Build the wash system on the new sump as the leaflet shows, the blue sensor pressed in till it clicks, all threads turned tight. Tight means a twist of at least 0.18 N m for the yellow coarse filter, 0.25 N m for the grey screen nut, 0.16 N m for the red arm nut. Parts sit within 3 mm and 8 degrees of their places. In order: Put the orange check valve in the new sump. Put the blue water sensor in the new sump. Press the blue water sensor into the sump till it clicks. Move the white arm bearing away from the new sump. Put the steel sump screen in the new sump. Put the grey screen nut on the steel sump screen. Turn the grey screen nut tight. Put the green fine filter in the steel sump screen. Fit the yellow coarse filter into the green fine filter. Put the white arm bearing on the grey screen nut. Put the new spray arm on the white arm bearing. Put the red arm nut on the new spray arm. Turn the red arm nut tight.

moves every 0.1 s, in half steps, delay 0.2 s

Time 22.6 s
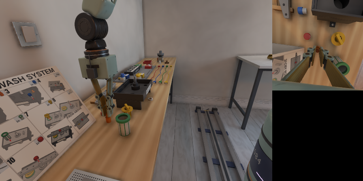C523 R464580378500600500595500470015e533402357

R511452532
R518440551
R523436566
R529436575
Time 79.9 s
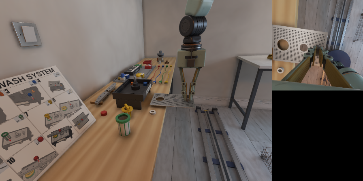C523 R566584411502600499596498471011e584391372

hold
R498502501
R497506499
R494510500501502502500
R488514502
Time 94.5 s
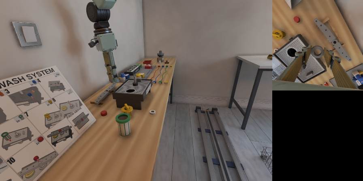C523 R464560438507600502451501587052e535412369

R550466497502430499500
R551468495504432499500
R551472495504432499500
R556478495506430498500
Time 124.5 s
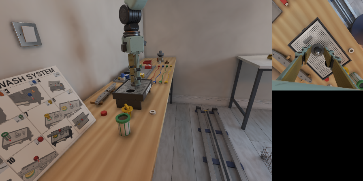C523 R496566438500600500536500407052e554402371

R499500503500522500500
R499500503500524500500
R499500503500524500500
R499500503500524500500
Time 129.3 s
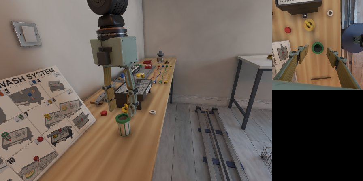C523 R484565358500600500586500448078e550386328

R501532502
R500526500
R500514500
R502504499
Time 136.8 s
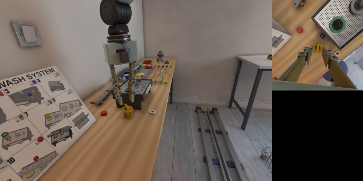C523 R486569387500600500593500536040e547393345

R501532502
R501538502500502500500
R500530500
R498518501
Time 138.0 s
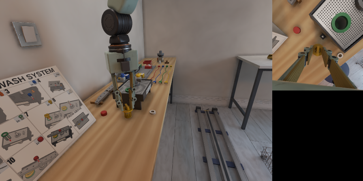C523 R486578387500600500594500535038e542397348

hold
hold
hold
hold
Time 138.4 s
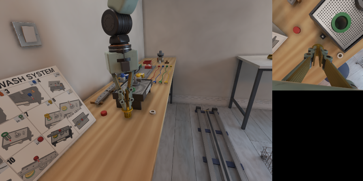C523 R486578387500600500594500535009e542397348

hold
R500492500
R501480502500496500500
R501462508500484500500
R501448515500472500500
R503436520500458500500
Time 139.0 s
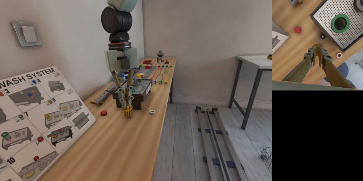C523 R486575387500600500593500537009e543396347

R505432526500444500500
R506432534499436498500
R505438538499434498500
R507452549499432498500
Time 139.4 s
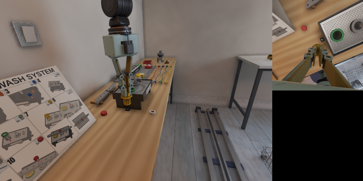C523 R486561392499600500574500568009e551391345

R510464558502432499500
R509480567502432499500
R510490571502434499500
R508502565502444499500
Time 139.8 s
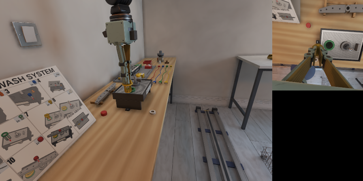C523 R488551403500600500530500595009e557389346

R507506550502456499500
R504510530504474501500
R503510514504488501500
R499504504504494499500
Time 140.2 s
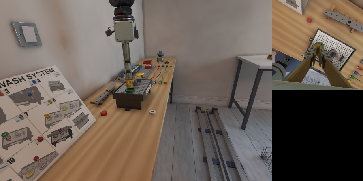C523 R489551415500600499494501600009e557392354

R500500500502498499500
R499500498
hold
hold
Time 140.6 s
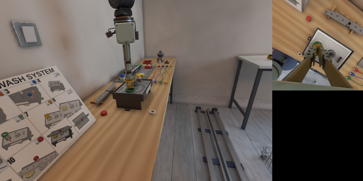C523 R489552417500600501488499599009e556392354

R500504500
R500510500
R500520500498500501500
R500530500
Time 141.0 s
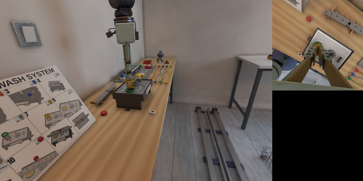C523 R489552417500600501488499599009e556392354

R501536502
R500538500
R500532500
R500524500
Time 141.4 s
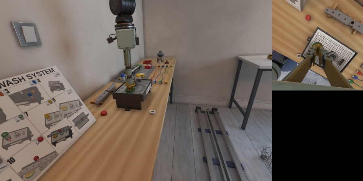C523 R489559417500600499488500599009e554395357

R500516500
R500510500
hold
hold
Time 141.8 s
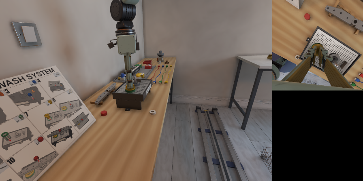C523 R489564417500600500488500599009e551397359

R500502500500530500500
R501502502500562500500
R501502502500572500500
R500502500500572500500
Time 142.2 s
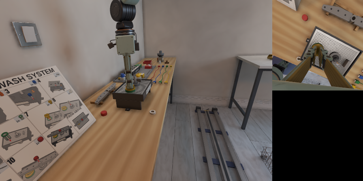C523 R489564417500600500504500600009e551397359

R500502500500572500500
R500502500500572500500
R500502500500572500500
R500502500500572500500
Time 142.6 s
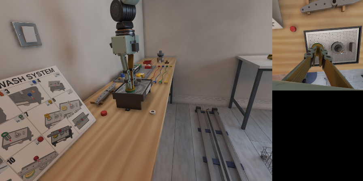C523 R489564417500600500556500583009e551397359

R500502500500572500500
R500502500500572500500
R500502500500572500500
R500502500500572500500
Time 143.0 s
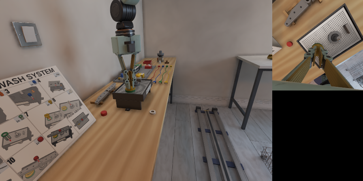C523 R489564417500600500591500542009e551397359

R500502500500572500500
R498502501500572500500
R498502501500572500500
R498502501500572500500
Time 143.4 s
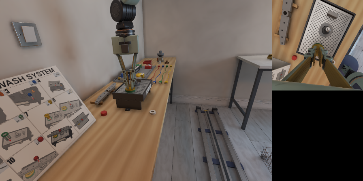C523 R490564417500600500600500495009e551397359

R498502501500572500500
R498502501500570500500
R498502501500572500500
R498502501500572500500
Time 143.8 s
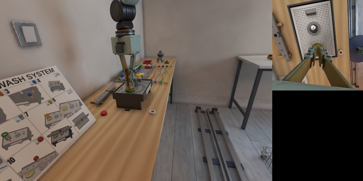C523 R490564417500600500578500438009e551397359

R498502501500572500500
R498502501500568500500
R498502501500548500500
R498502501500526500500
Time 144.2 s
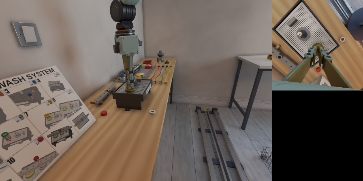C523 R490565417500600500534500406009e551397360

R498502501500516500500
R498500501500516500500
R498500501500516500500
R498500501500516500500
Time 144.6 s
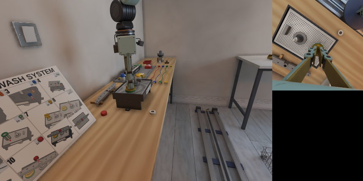C523 R490565417500600500514500401009e551397360

R498500501500516500500
R498500501500514500500
R498500501500508500500
hold
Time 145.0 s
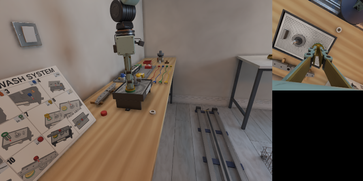C523 R490565417500600500501500400009e551397359

hold
R498500501500510500500
R498500501501516502500
hold
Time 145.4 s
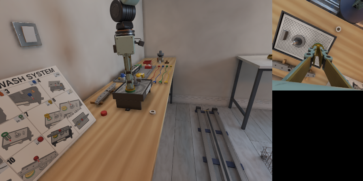C523 R490565417500600500499500400009e551397360

hold
R498500501500506500517
hold
hold
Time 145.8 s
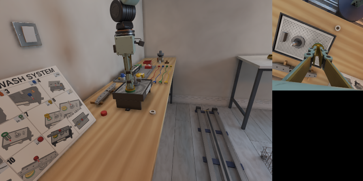C523 R490565417500600500494500400009e551397359

hold
R500502500
hold
hold
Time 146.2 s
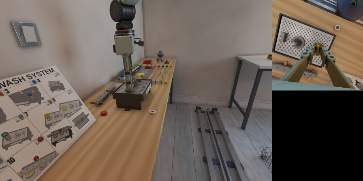C523 R489564417500600500493500400026e551397360

R500494500
R500484500500498500500
R505474496500490500500
R511470490500480500524
R521474480500466500500
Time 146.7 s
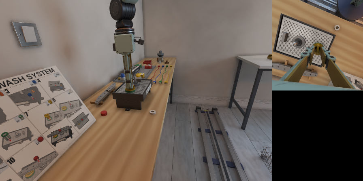C523 R489563417500600500493500400026e552396359

R528482471500454500500
R533492467500444500500
R536496464499438498500
R536500464499436498500
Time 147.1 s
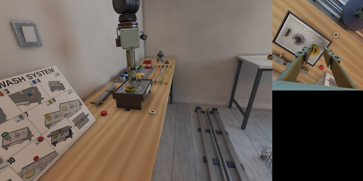C523 R494558413500600501517501401050e557392354

R536504464497436499500
R536506464497436499500
R536508464499436498500
R535508462499436498500
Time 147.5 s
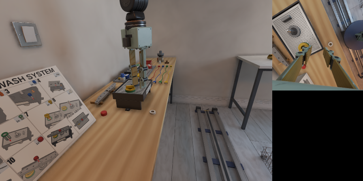C523 R503558405499600501566501425050e562388349

R536510464497436499500
R535514466497438499500
R533518467499444498500
R525528474499454498500
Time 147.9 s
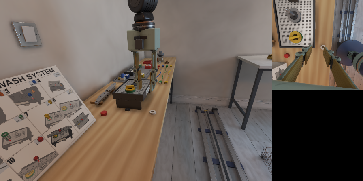C523 R511560397499600501593501465050e566384345

R519540481499468498500
R509554490497482499500
R503562497
R500562500499500498500
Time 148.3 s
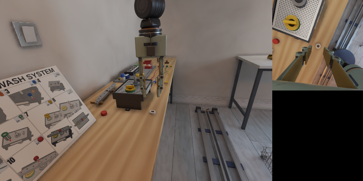C523 R516567392499600501600501495050e566384345

R501552497
R500538500
R501522502
R500508500
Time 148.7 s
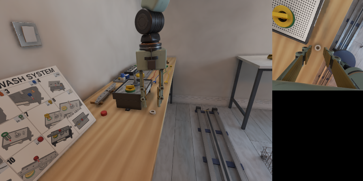C523 R516579391500600500600500496050e558391353

hold
R500500500
hold
hold
R500508500
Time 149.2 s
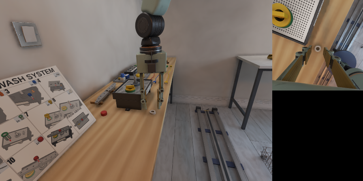C523 R516582392500600500600500496050e556392354

R500516500
R500528500
R501532497
R502526499
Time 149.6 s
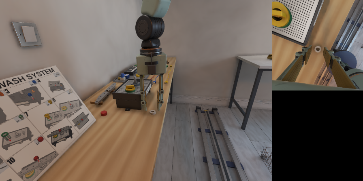C523 R516584392500600500600500496050e555393355

R502514499
hold
hold
R500500500500500500490
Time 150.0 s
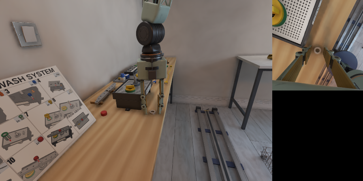C523 R516589391500600500600500496050e552396359

R498502501500500500474
R500500500
hold
hold
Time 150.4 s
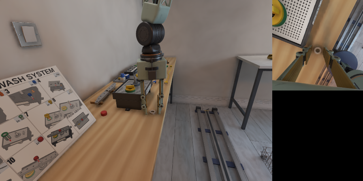C523 R516589391500600500600500496048e551396359

hold
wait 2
R500492500
R500480500
R500458500
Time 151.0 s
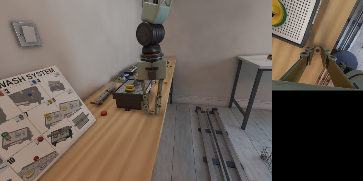C523 R516589391500600500600500496029e551396359

R500442500
R500428500500496500500
R496424506500492500500
R491426518497480499500
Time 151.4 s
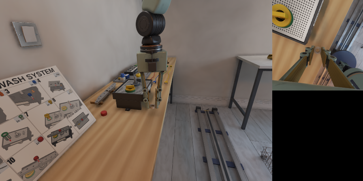C523 R516579391500600501600500496029e557392354

R486436533497464499500
R481450549499448498500
R476460559500438500500
R473466567500432500500
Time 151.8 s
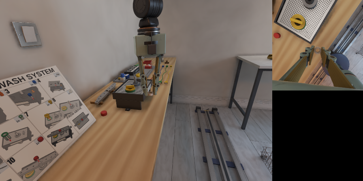C523 R514565395500600500599500512029e566385347

R471468569502430499500
R470470572503430501500
R472472571503430501500
R472472571503430501500
